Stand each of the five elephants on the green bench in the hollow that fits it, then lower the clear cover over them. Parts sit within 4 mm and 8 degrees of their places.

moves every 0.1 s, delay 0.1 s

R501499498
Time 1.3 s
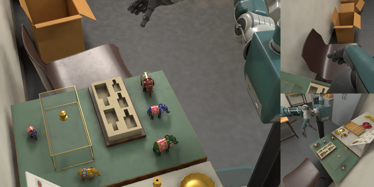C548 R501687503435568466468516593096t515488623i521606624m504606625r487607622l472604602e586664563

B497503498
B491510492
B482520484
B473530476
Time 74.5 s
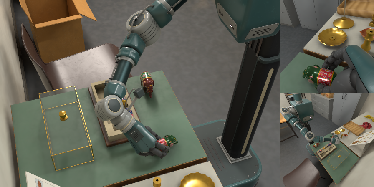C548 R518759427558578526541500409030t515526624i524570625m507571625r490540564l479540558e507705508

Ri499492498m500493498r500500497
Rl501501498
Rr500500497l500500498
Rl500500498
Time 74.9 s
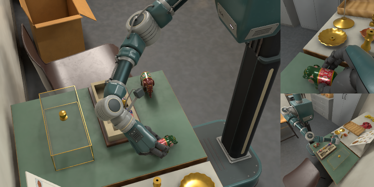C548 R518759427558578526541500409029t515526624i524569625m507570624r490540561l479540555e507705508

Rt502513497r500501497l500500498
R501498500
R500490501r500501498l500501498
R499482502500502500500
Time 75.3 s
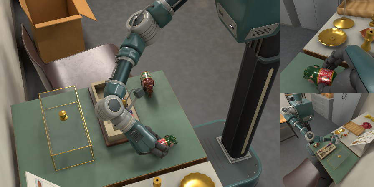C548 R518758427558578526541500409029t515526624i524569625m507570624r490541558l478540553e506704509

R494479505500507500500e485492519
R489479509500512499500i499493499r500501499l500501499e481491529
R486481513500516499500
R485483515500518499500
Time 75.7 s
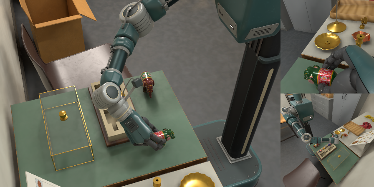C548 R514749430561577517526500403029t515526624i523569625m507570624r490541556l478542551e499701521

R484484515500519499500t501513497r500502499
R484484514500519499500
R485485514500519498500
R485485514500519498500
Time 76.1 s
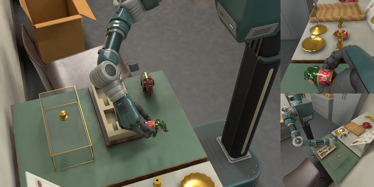C548 R507742436565576498498500400029t515526624i523569625m507570624r490543556l478542551e495700539

R485485514500519499500
R485486514500519499500e495488534
R485489514500519499500e496487532
R485492514500519499500e498488530
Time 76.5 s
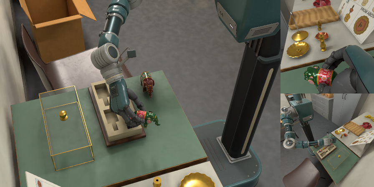C548 R500737442563575480469500405028t515526624i523569625m507570624r490543556l478542551e493695554

R485495514499518499500e500491528
R485498513499518499500
R486500513500519499500
R486500514500519499500
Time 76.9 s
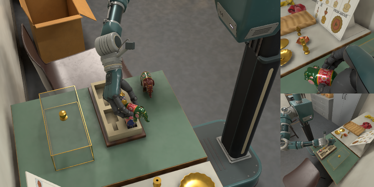C548 R493736447556574462444500417028t515526624i523569625m507570624r490543556l478542551e493691566

R486500514500519500500
R487500513500519499500
R488499512499519499500
R487501513499519499500
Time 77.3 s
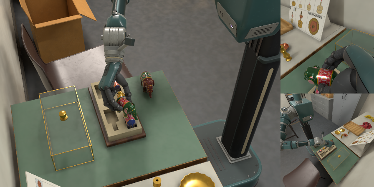C548 R486736453544573447423500436028t514526624i523569625m507570624r490543556l478542551e495690574

R487502513499519500500
R487504512499519500500
R487509511499518500500
R488514510499516500500
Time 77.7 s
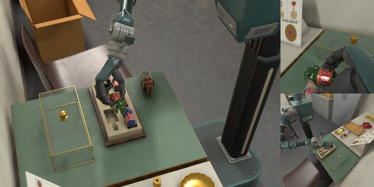C548 R479738458528572436409500459028t514526624i523569625m507570624r490543556l478542551e502700580

R491515508500513500500e511518504
R494513506500510500500e509513503
R498508503e505508501
R500503501500502500500e502503501
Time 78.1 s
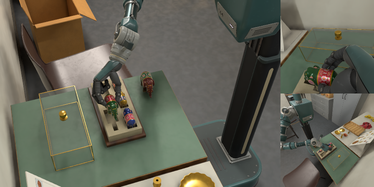C548 R476744461519571433404500473028t514526624i523569625m507570624r490543556l478542551e506706581

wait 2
R502499499
hold
R502499499
R502499498t502513497i499493498m499494499
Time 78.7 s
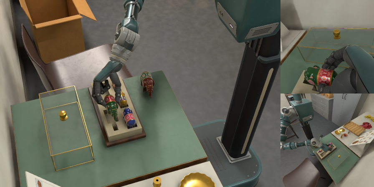C548 R475744461519571432404500473028t514526624i523569625m507570624r490543556l478542551e506706581

hold
hold
hold
R501500499
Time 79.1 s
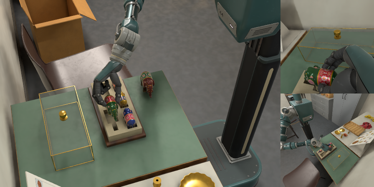C548 R476743461519571433404500473028t515526624i523568625m506570625r490543556l478542551e506706581

R501502497499500501500
R502503496
R502503496499501502500
R501503496498501502500
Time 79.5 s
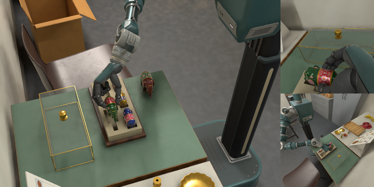C548 R476745460517571432404498474028t515526624i523568625m506570625r490543556l478542551e507708580

R501504496
R501504497499500501500
R501504498
R501504499
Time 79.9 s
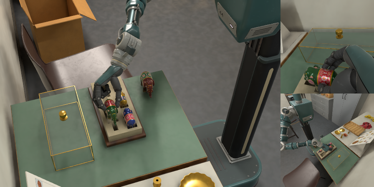C548 R475747459516570430403496474028t515526624i523568625m506570625r490543556l478542551e508711579

R501504499
R502505499
R502505499
R501505499
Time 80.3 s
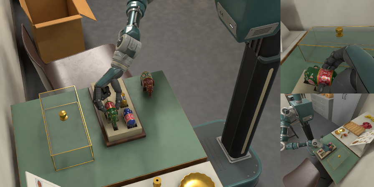C548 R476749458516570430404496474028t515526624i523568625m506570625r490543556l478542551e508712579

R501505499
R501505499
R501504499
R502504499
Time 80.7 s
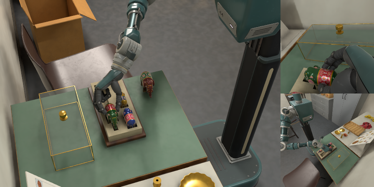C548 R475751458516570430403496474028t515526624i523568625m506570625r490543556l478542551e509713578

R502505499
R502505499
R501505499
R501505499
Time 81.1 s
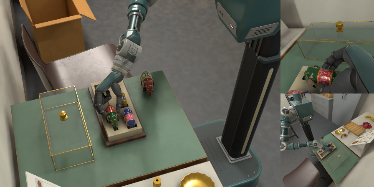C548 R476754458516570430404496474028t515526624i523568625m506570625r490543556l478542551e510714578

R501505499
R501499500
hold
R501499499
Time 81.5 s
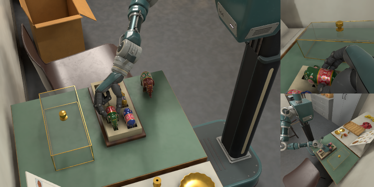C548 R475754458516570430403496474028t515526624i523568625m505570625r490543556l478542551e510715578

hold
Rt500513497
hold
Rt500507498i500496499m500498499
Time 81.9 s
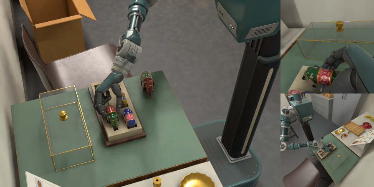C548 R476754458516570430403496474028t515526624i523568625m505570625r490543556l478542551e510715578

Rt501500500i501500500m500499500
Rt501499500i500501500m500501500
Rt501498500i499502500m500501500
Rt500498500i499502500m500502500
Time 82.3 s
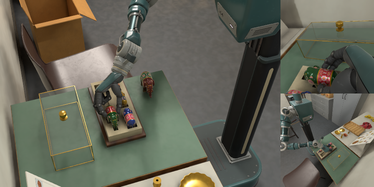C548 R476754458516570430403496474032t515524624i524570625m505571625r490543556l478542551e510715578

Rt500498500i500503500m500503500
Rt500495500i500505500m500505500r500498504l500499503
Rt500495500
Rm501502500r500498507l501498506
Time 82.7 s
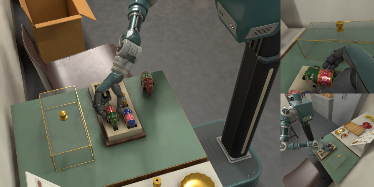C548 R476754458516570430403496474041t515520624i523575625m505576625r490541559l478541553e510715578

Rl501499503
Rt500499501l500500503
Ri500501501r500500502l500500502
Rr500500502
Rr500500502
Rl501500501
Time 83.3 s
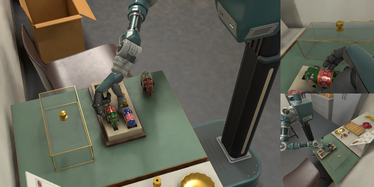C548 R476754458516570430403496474044t515518625i523577626m506576625r490541566l479539559e510715578

Rr500500501
hold
R501500500l500499501
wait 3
R501493500
R501485501
R504477505
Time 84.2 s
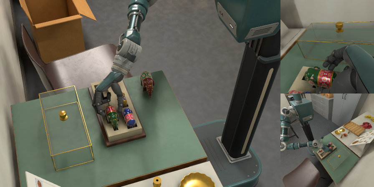C548 R475751458516570430403496474044t515518625i523577626m506576625r490540566l479539560e509713579

R509474512500501500500t500498500i500501500m500502500
R516479526501502500500t500494500i500505500m500506500
R522487537501502499500m500505500e513486537
R526493543501502499500e519485542
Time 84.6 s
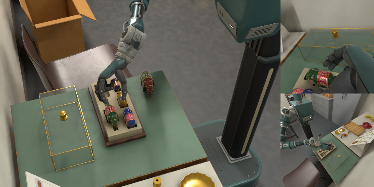C548 R482742469514570431403497477052t515513625i523580626m506581625r490541566l479539560e512708589

R527496543501502499500e523484542
R527498543501502499500e526482541
R527499543501502499500e528478541
R527502543501502499500e530475539
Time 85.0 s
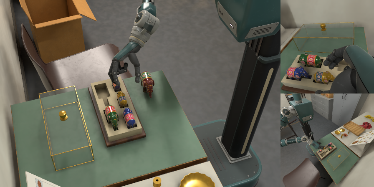C548 R493741488513571431402498480055t515512625i523581626m506582625r490541566l479539560e523701607

R526505542e530471537
R525507540501502499500
R523508537
R519507529500501499500
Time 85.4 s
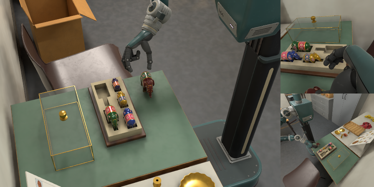C548 R504744505511572432401499483055t515512625i523581626m506582625r490541566l479539560e536689620

R514505521500501499500
R508503511
hold
R501500500
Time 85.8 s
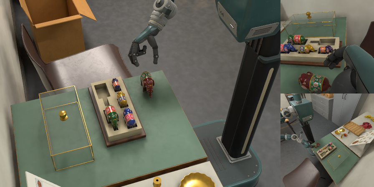C548 R508745511511572431401500484055t515512625i523581626m506582625r490541566l479539560e540683623

hold
R501501498
R501506493501499501500
R500512488501498501500
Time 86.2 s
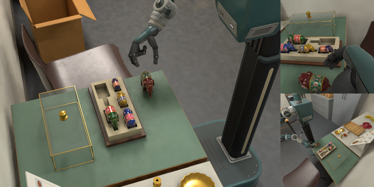C548 R508746510511572432401500483055t515512625i523581626m506582625r490541566l479539560e539685623

R501516485500498500500
R501517485500498500500
R502517488
R502516491
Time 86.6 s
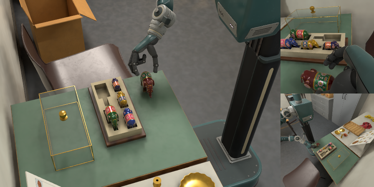C548 R507754504513572432402500480055t515512625i523581626m506582625r490541566l479539560e538695619

R502514494
R502511496
R502506497
hold
